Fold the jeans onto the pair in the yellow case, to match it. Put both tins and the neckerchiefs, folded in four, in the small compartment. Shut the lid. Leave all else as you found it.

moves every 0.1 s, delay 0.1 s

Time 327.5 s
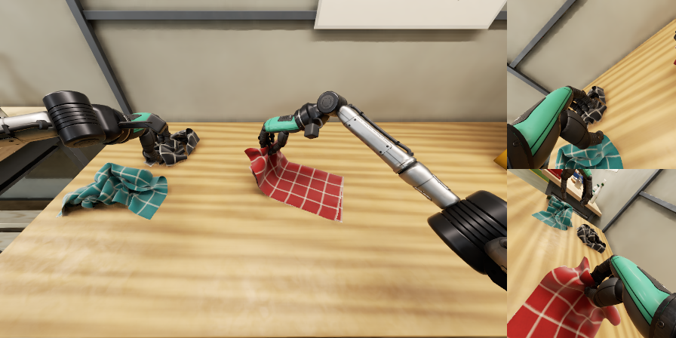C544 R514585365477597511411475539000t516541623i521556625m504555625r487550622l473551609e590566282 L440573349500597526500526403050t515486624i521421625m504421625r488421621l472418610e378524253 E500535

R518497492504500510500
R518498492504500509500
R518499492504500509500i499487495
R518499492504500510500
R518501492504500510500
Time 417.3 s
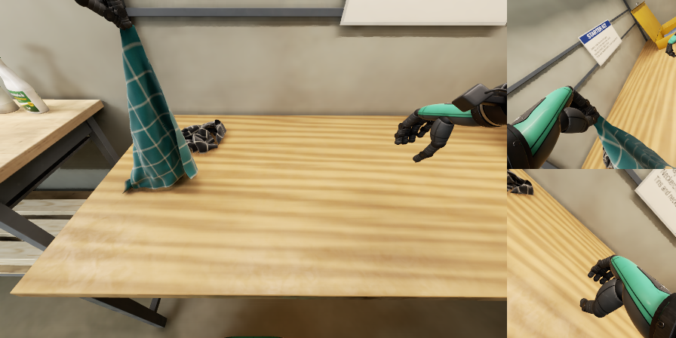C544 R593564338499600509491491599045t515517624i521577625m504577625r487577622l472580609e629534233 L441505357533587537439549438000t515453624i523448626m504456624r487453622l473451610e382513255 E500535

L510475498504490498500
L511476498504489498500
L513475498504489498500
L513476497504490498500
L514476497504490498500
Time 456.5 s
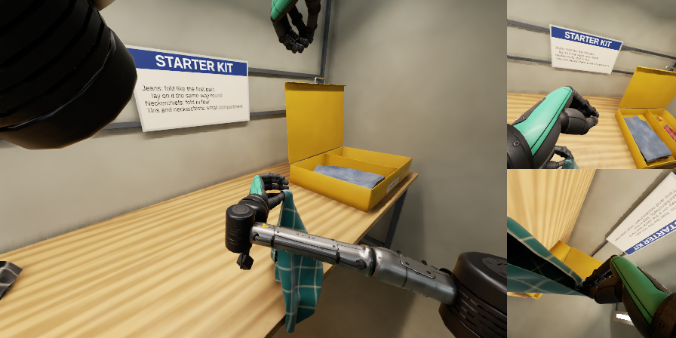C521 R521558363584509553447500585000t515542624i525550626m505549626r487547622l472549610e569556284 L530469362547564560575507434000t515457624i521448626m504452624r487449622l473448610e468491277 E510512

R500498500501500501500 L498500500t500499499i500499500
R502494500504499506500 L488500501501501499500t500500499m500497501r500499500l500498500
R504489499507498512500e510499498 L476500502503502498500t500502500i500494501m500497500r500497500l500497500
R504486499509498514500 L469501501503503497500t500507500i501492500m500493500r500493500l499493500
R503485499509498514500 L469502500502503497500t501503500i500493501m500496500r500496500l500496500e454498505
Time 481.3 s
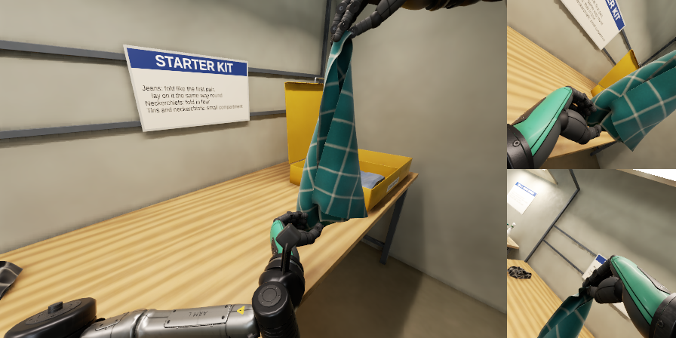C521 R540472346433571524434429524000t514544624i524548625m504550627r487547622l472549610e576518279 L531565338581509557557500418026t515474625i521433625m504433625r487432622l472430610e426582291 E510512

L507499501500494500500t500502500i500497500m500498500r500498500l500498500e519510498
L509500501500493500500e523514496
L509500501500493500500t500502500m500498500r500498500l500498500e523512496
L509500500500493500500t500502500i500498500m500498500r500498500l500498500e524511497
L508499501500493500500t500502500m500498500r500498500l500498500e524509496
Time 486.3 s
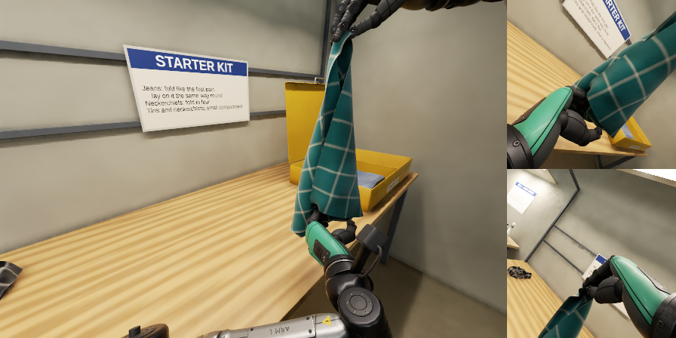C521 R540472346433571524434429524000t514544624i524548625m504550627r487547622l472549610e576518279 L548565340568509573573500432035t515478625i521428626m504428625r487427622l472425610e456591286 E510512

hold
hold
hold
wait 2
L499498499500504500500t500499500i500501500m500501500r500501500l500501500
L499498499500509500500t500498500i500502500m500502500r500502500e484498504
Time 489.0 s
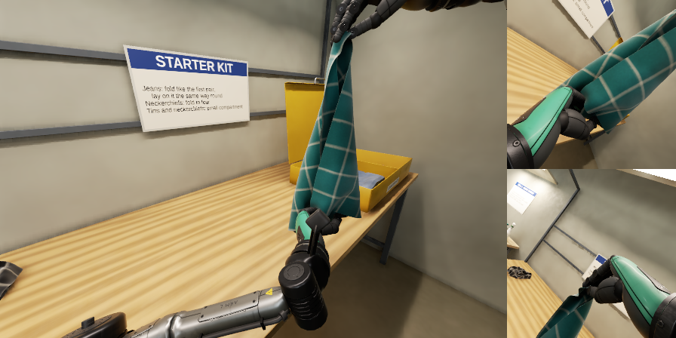C521 R540472346433571524434429524000t514544624i524548625m504550627r487547622l472549610e576518279 L547563341588509547547500412000t515457621i521443624m504441623r487443622l472441609e438589289 E510512

Lt501494498i500505498m500502500r500501500l500501500
hold
Lr500501500l500501500
Lt501494498i500506498
L500500500
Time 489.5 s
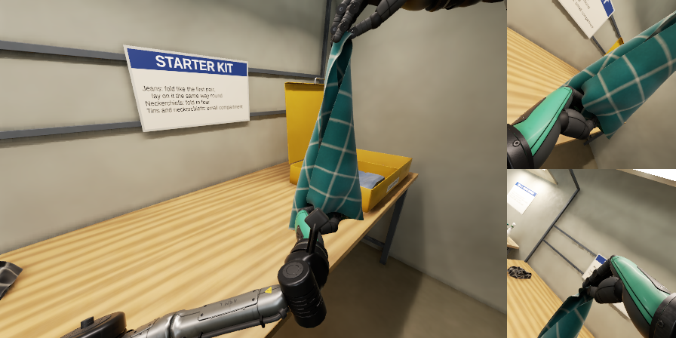C521 R540472346433571524434429524000t514544624i524548625m504550627r487547622l472549610e576518279 L547563342588509547547500412000t516456621i521443624m504442624r487444622l472442609e438588289 E510512

hold
Lt501493498r500501500
Lm500502500l500501500
hold
Li499507498r500501500
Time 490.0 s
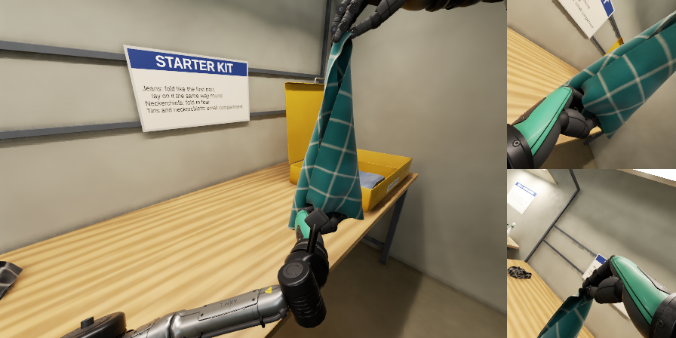C521 R540472346433571524434429524000t514544624i524548625m504550627r487547622l472549610e576518279 L547563342588509547547500412000t516456621i521443624m504442624r487445622l472443609e438588289 E510512

Lt501493497i499508498m500502499l500501500
hold
Lt501492497m500502499r500501500
hold
Li500508497l500501500
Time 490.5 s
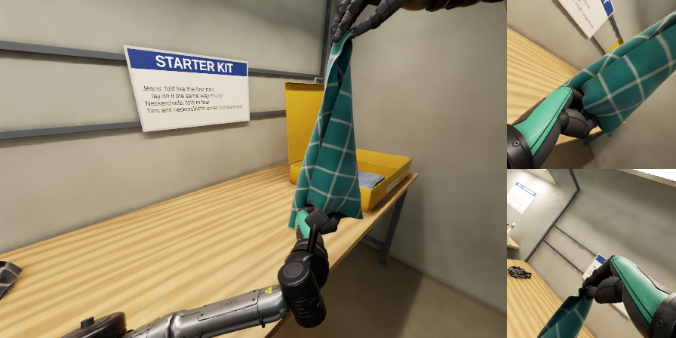C521 R540472346433571524434429524000t514544624i524548625m504550627r487547622l472549610e576518279 L547563342588509547547500412000t515456622i521443625m504443624r487446622l472444609e438588289 E510512

Lm500503499
hold
Lt501491497
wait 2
Li499509497r500501500
hold
L498499500
L492498500501501501500l500501500
L487498501502502502500
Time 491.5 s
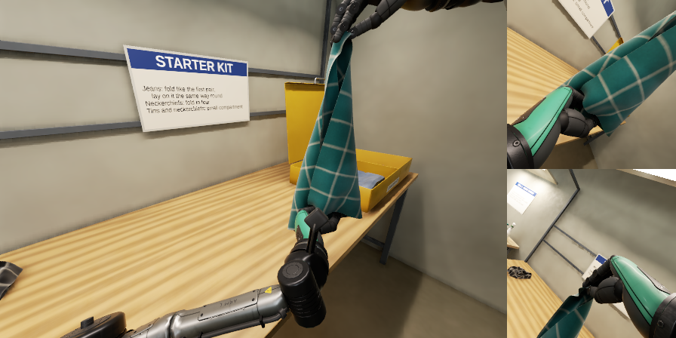C521 R540472346433571524434429524000t514544624i524548625m504550627r487547622l472549610e576518279 L546563342588509547547501412000t516456622i521443625m504443624r487447622l472445609e436588289 E510512

L484498502503502503500e481494501
L484497501503502503500e480493501
L485497501502502503500e481494500
L485497502502502503500e482494499
L484497502503502503500e481494498
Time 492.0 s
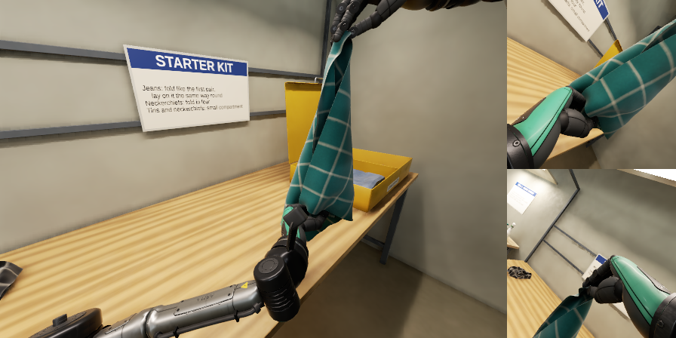C521 R540472346433571524434429524000t514544624i524548625m504550627r487547622l472549610e576518279 L538562343589512544544507410000t516456622i521443625m504443624r487447622l472446609e426585289 E510512

L484497501503502503500e481493497
L484497501503502503500e482493497
L486497502503501502500e484493497
L492499501e490496498
Le497499499
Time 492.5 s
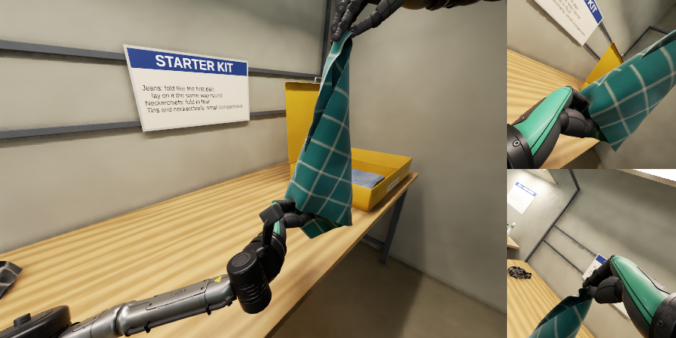C521 R540472346433571524434429524000t514544624i524548625m504550627r487547622l472549610e576518279 L530561343590513542541514410000t516456622i521443625m504443624r487447622l472446609e418582287 E510512

hold
hold
hold
hold
L500499500
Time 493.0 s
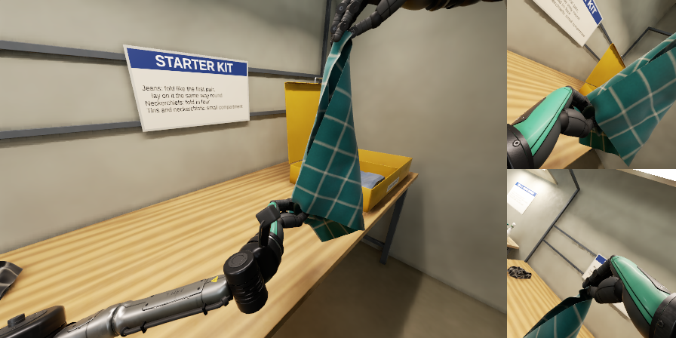C521 R540472346433571524434429524000t514544624i524548625m504550627r487547622l472549610e576518279 L530561343590513542541514410000t516456622i521443625m504443624r487447622l472446609e417582287 E510512

hold
hold
hold
hold
hold
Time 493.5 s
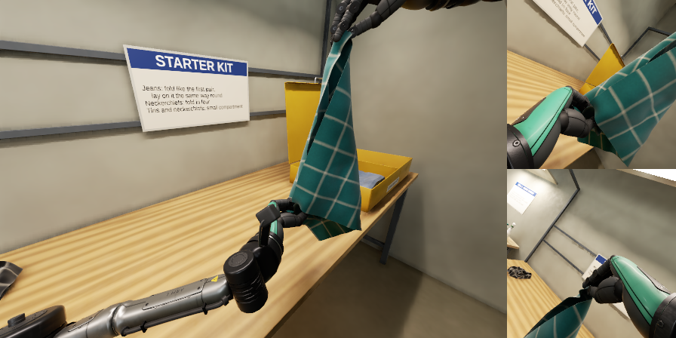C521 R540472346433571524434429524000t514544624i524548625m504550627r487547622l472549610e576518279 L530561344590513542541514410000t516456622i521443625m504443624r487447622l472446609e418582287 E510512

hold
hold
hold
hold
hold
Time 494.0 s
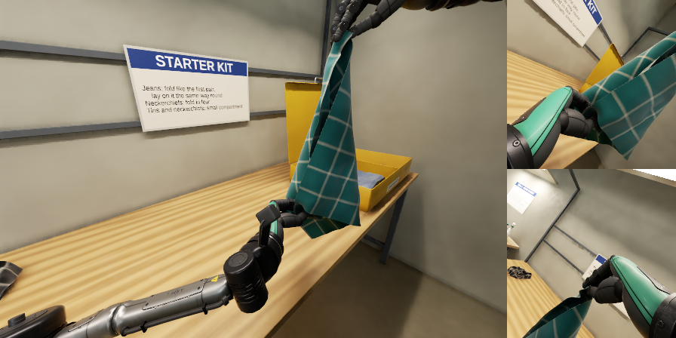C521 R540472346433571524434429524000t514544624i524548625m504550627r487547622l472549610e576518279 L530561344590513542541514410000t516456622i521443625m504443624r487447622l472446609e418582287 E510512

hold
hold
hold
hold
hold
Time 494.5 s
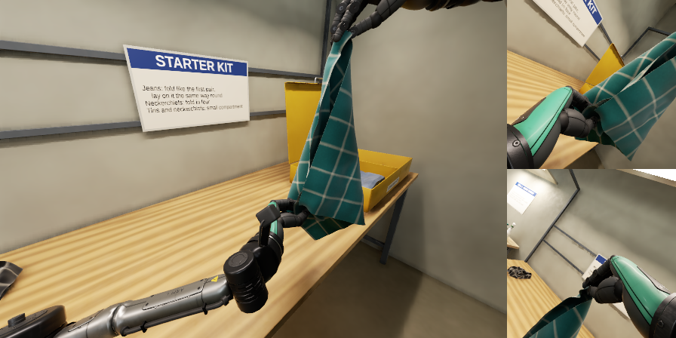C521 R540472346433571524434429524000t514544624i524548625m504550627r487547622l472549610e576518279 L530561344590513542541514410000t516456622i521443625m504443624r487447622l472446609e418582287 E510512

hold
hold
hold
hold
hold
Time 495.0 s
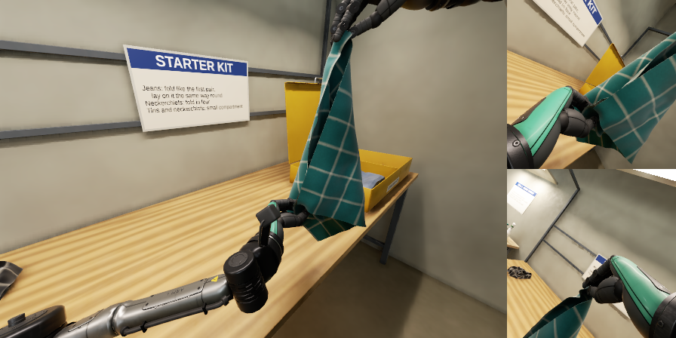C521 R540472346433571524434429524000t514544624i524548625m504550627r487547622l472549610e576518279 L530561344590513542541514410000t516456622i521443625m504443624r487447622l472446609e418582287 E510512

hold
hold
hold
hold
hold
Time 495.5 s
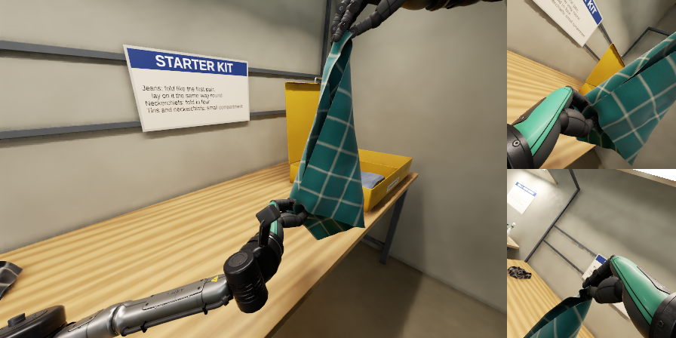C521 R540472346433571524434429524000t514544624i524548625m504550627r487547622l472549610e576518279 L530561344590513542541514410000t516456622i521443625m504443624r487447622l472446609e418582287 E510512

hold
hold
hold
hold
hold
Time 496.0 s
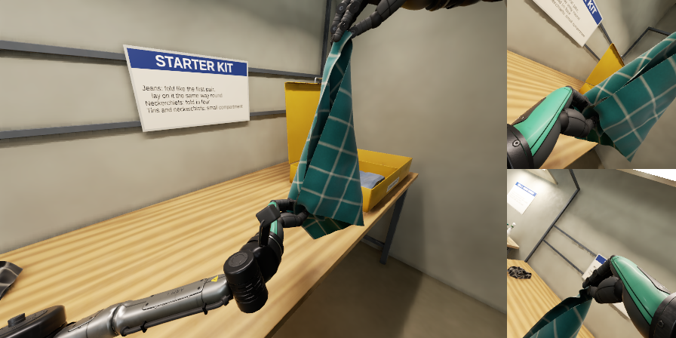C521 R540472346433571524434429524000t514544624i524548625m504550627r487547622l472549610e576518279 L530561344590513542541514410000t516456622i521443625m504443624r487447622l472446609e418582287 E510512

hold
hold
hold
hold
hold
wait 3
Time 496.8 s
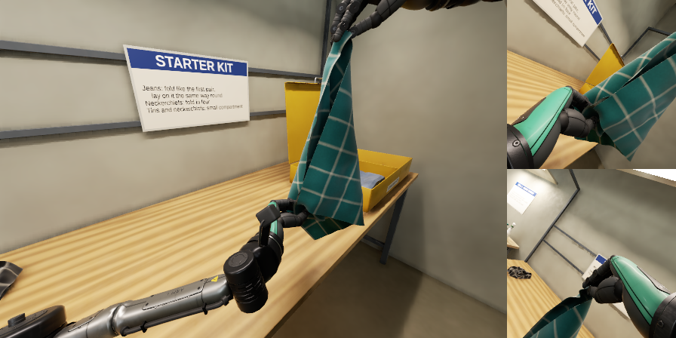C521 R540472346433571524434429524000t514544624i524548625m504550627r487547622l472549610e576518279 L530561344590513542541514410000t516456622i521443625m504443624r487447622l472446609e418582287 E510512

hold
hold
hold
hold
R498500496499504499500 L490496503501501504500
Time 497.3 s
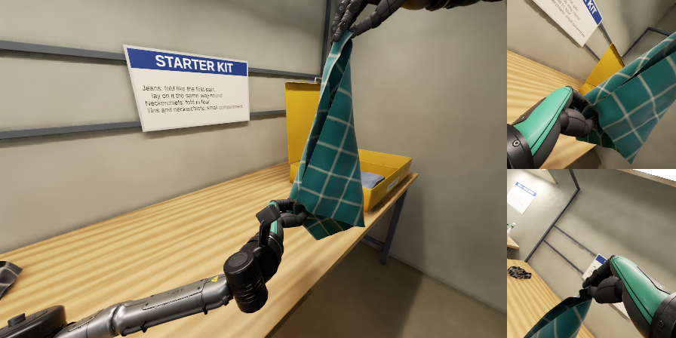C521 R540472346433571524434429524000t514544624i524548625m504550627r487547622l472549610e576518279 L530561344590513542541514410000t516456622i521443625m504443624r487447622l472446609e418582287 E510512

R496500492497508499500 L480493507502503508500
R494500490496510499500e510520503 L476491508502503510500
R493500490496510499500e514516499 L477490508502503510500
R493501489497510499500e513514499 L478489508502503509500
R494502489497509500500 L478489508502503509500
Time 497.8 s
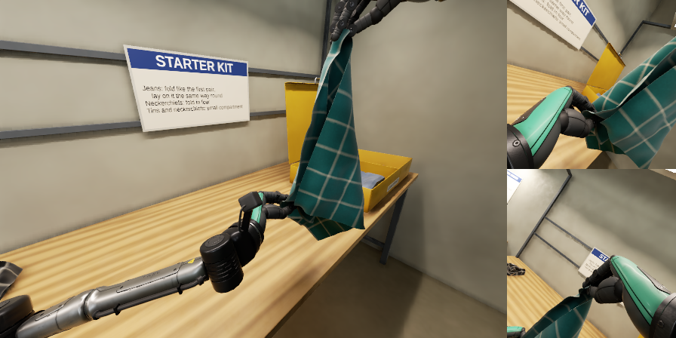C521 R538473342439573530437432538000t514544624i524548625m504550627r487547622l472549610e581528280 L520558347588525539534522409000t515456622i521443625m504443624r487447622l472446609e405572286 E510512

R494502491496509500500 L478489509503503510500
R494502491496510499500 L478488509503503510500
R493502490496510499500 L479489509502502509500
R493502490496510499500 L479488509502502509500
R494502490497509499500 L479487509502503509500
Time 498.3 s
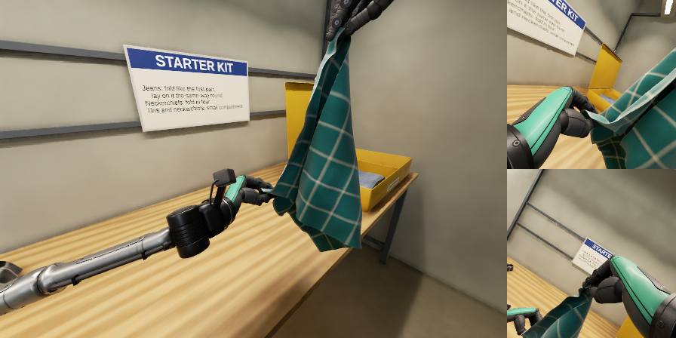C521 R534474337446576536445436554000t514544624i525548625m504550627r487547622l472549610e584532279 L508552352585539536525531408000t515456622i521443625m504443624r487447622l472446609e395561282 E510512

R494503490497508499500 L479486509502503509500e486477492
R493504490497508499500 L478486510502502509500e486478491
R493504490497508499500 L478485510502502509500
R494505490497508499500 L479484510502503509500
R494506490497508499500 L479483510503503509500
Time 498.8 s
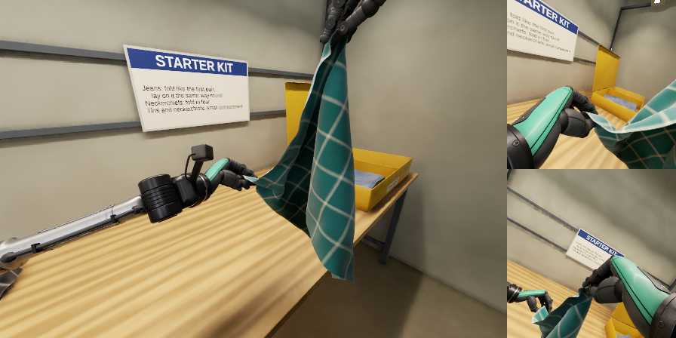C521 R531477332453579539454440565000t514544624i525549625m504550627r487547622l472549610e587533278 L497545357579551534514538409000t515456622i521443625m504443624r487447622l472446609e389550278 E510512

R493506490497508499500 L479482510503502509500
R493506491497508499500 L479482511502502509500
R493506490497508499500 L480481511502502509500
R493507490497508499500 L481481510502503509500
R493508490497508499500 L481481510502503509500
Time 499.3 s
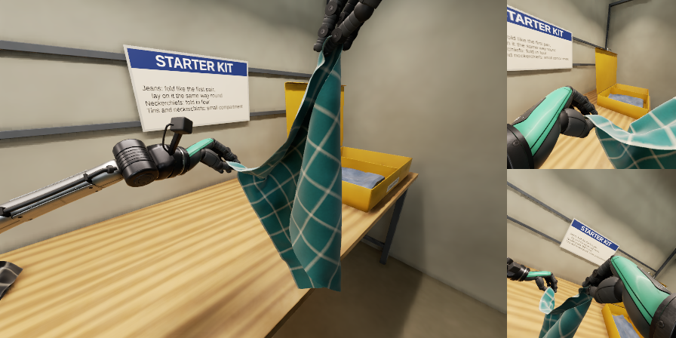C521 R527481327460582542464444575000t514544624i525549625m504550627r487547622l472549610e588533278 L485536363571563533503544410000t515456622i521443625m504443624r487447622l472446609e387544276 E510512

R493509490497508499500 L482482510503502509500
R492509491496508499500 L483482510503502509500
R492509491497508499500 L483481510502502509500
R492510490497508499500 L484481510502502509500
R493511490497508499500 L485481509503503509500
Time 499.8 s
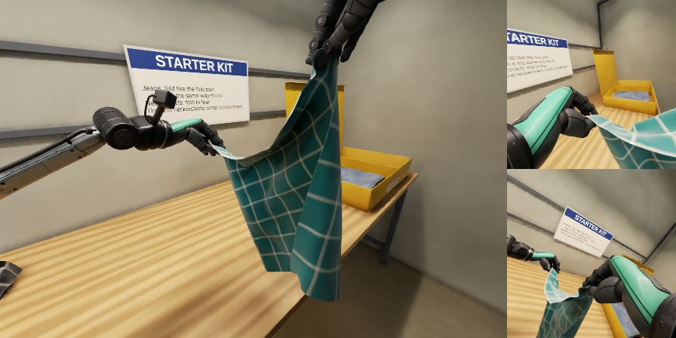C521 R524486322468584543475449582000t514544624i525549625m504550627r487547622l472549610e588532278 L475527368561572533492547412000t515456622i521443625m504443624r487447622l472446609e388540277 E510512

R492512490497507499500e501497499 L486481509503503509500e506489506
R492514490497507499500e506495496 L486481509502502509500
R492516490497507499500e509493494 L487481509502502510500
R493517490497507499500e510492493 L488481509502503510500
R492517490497507499500e509491493 L488480509503503509500
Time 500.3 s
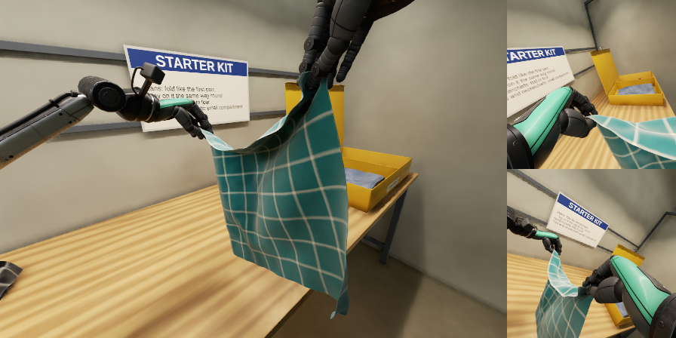C521 R520494317475587542486453587000t514544624i525549625m504550627r487547622l472549610e591529275 L468517373549581533479548415000t515456622i521443625m504443624r487447622l472446609e393534282 E510512

R492518490497507499500e507489493 L488479509503502509500
R491519490497507499500e507489493 L488480508503502509500
R492518491498506499500e505490494 L490482507502502509500
R496511495499504500500e502493496 L494487505501501506500
R499504498e501497498
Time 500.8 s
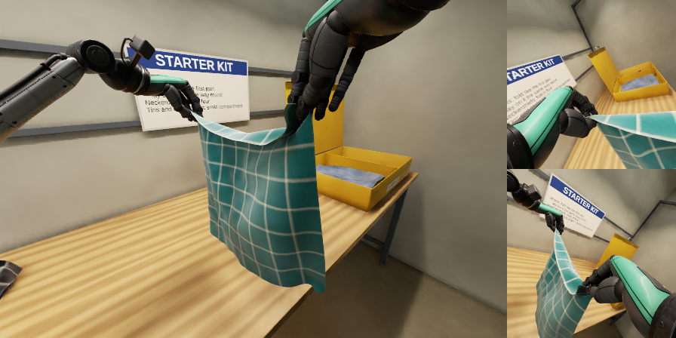C521 R516504312481589542497457590000t514544624i525549625m504550627r487547622l472549610e594524272 L461507378537586534467547418000t515456622i521443625m504443624r487447622l472446609e398529286 E510512

R500501499499500500500
hold
hold
R500499500
hold
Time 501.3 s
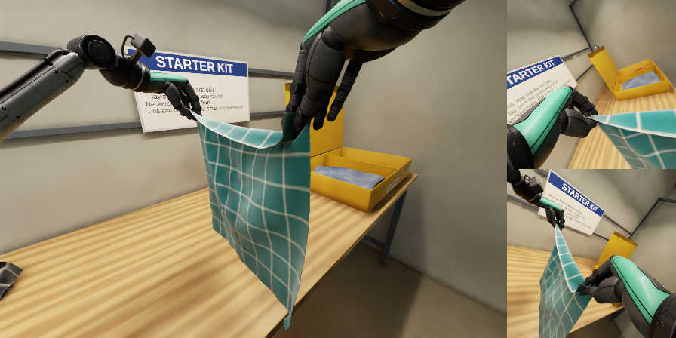C521 R516505312481589541497458591000t514544624i525549625m504550627r487547622l472549610e594525272 L461507378536587534467547418000t515456622i521443625m504443624r487447622l472446609e398529286 E510512

E500501
E491515
E476538
E463559
E461562
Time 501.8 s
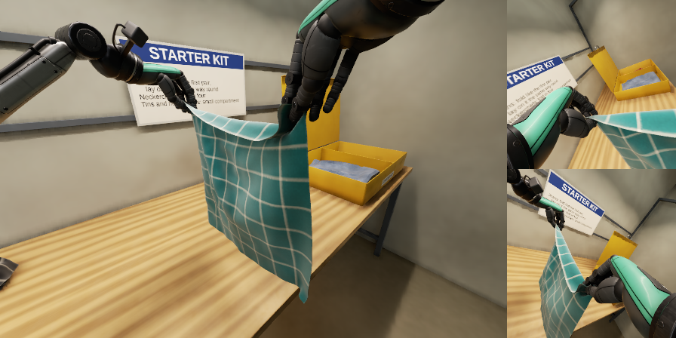C526 R511503313479589540492458590000t514544624i525549625m504550627r487547622l472549610e591523277 L453505376535587536471547416000t515456622i521443625m504443624r487447622l472446609e395527281 E507517

E472545
hold
hold
hold
hold
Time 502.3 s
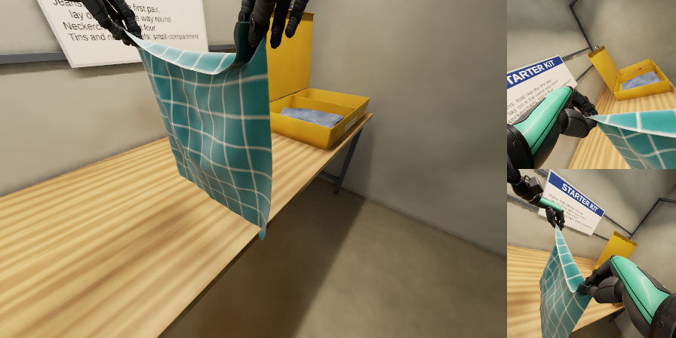C537 R501498315475589537482458589000t514544624i525549625m504550627r487547622l472549610e585518289 L436501371530587540481547414000t515456622i521443625m504443624r487447622l472446609e389522269 E500528

hold
hold
hold
hold
hold
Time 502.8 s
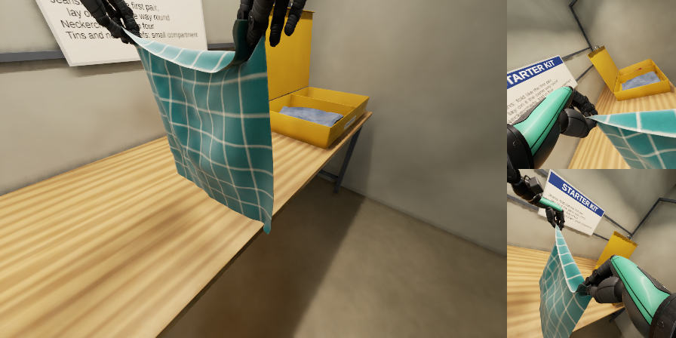C537 R501498315475589537482458589000t514544624i525549625m504550627r487547622l472549610e585518289 L436501371530587540481547414000t515456622i521443625m504443624r487447622l472446609e389522269 E500528

hold
hold
hold
hold
hold
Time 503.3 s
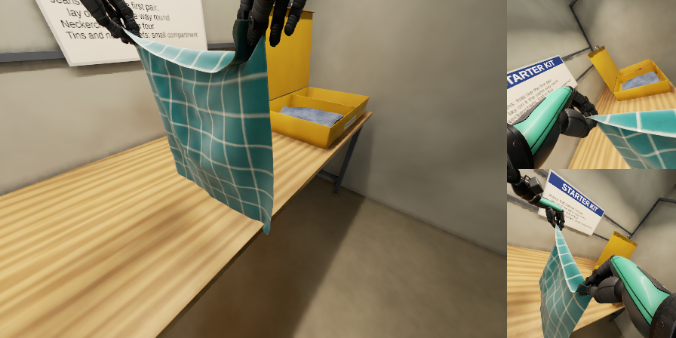C537 R501498315475589537482458589000t514544624i525549625m504550627r487547622l472549610e585518289 L436501371530587540481547414000t515456622i521443625m504443624r487447622l472446609e389522269 E500528

hold
hold
hold
R497508497e504499498 L496508499
R495517495e508500496 L492517498
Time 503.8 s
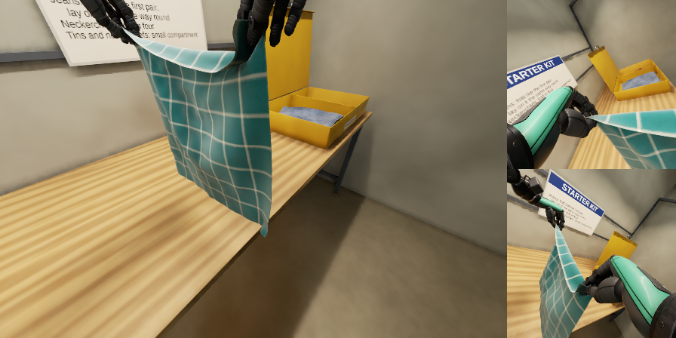C537 R500499315474589537482458589000t514544624i525549625m504550627r487547622l472549610e585518289 L435502370530587540481547414000t515456622i521443625m504443624r487447622l472446609e389523268 E500528

R495521496e508503497 L491522498
R495520496e506506499 L493520498
R497520497 L494521499500501500500
R498519498 L496518500
R499519499 L497519501
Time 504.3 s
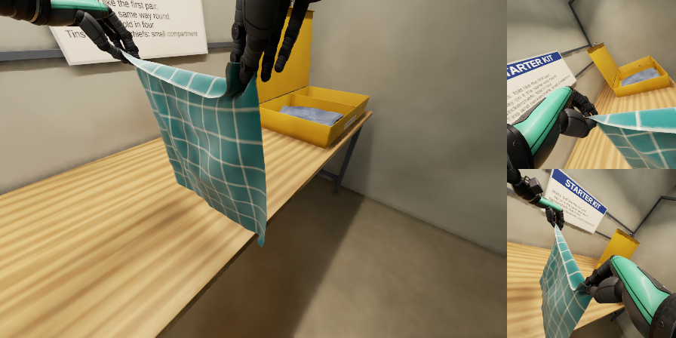C537 R498510313474589537482458589000t514544624i525549625m504550627r487547622l472549610e588521288 L432513370530586540481547414000t515456622i521443625m504443624r487447622l472446609e384528264 E500528

R500519499 L498519502
R501519500 L499518502
R503518502 L501518503
R504517504 L503518504501499500500
R505517505 L505517505
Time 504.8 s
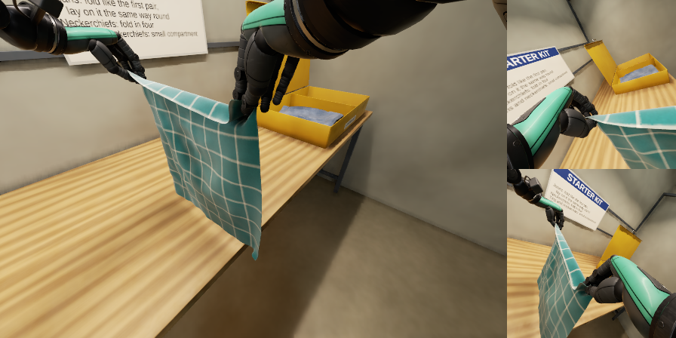C537 R499521314474589537482458589000t514544624i525549625m504550627r487547622l472549610e591527288 L432523371530586541481547414000t515456622i521443625m504443624r487447622l472446609e383532262 E500528

R506516506 L505517506
R507516506 L506516507501500499500
R507516507 L507516507
R508516508 L508515508501500500500e501502501
R509515509 L508515510502500500500
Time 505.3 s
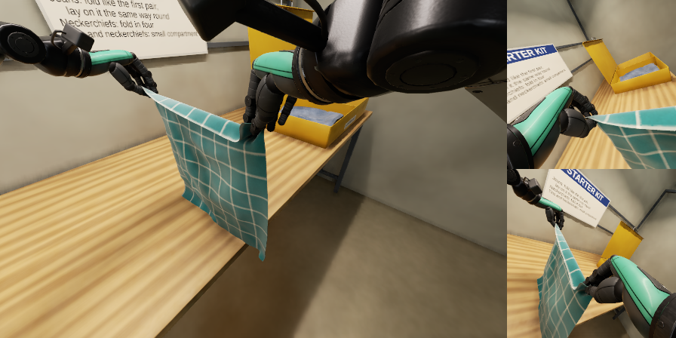C537 R502529318474589537482458589000t514544624i525549625m504550627r487547622l472549610e597534285 L435532375531585542481549415000t515456622i521443625m504443624r487447622l472446609e383534263 E500528

R510515511 L509514511
R511515512 L510516511501499499500
R511515512 L511515512
R511514512 L511514512502500499500
R511514512 L511514512502500500500
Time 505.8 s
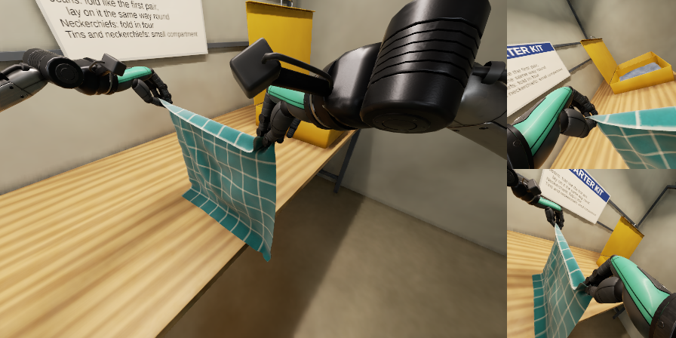C537 R508538325474589537482458589000t514544624i525549625m504550627r487547622l472549610e603540280 L441540382531584545483551416000t515456622i521443625m504443624r487447622l472446609e386537267 E500528

R511514512 L510514512502499500500
R512514512 L510514512
R512514512 L511514512502499499500
R511514512 L511514512
R511514513 L511514513502500499500
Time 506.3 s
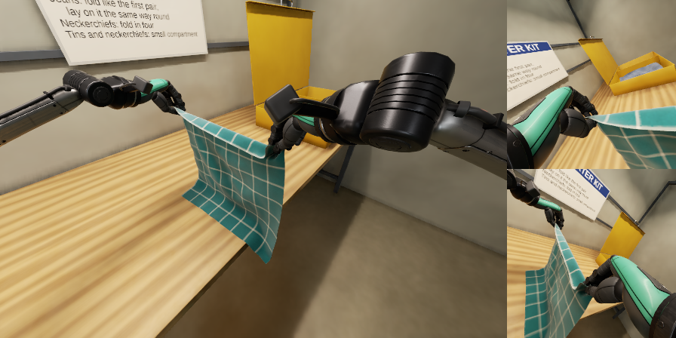C537 R514545331474589537482458589000t514544624i525549625m504550627r487547622l472549610e609545274 L447548389532582547484554417000t515456622i521443625m504443624r487447622l472446609e390540272 E500528

R512513513 L510513513502500500500
R512513513 L511513513502499500500
R512513513 L512514513502499499500
R512513513 L511514513
R512513513 L511513513502500500500
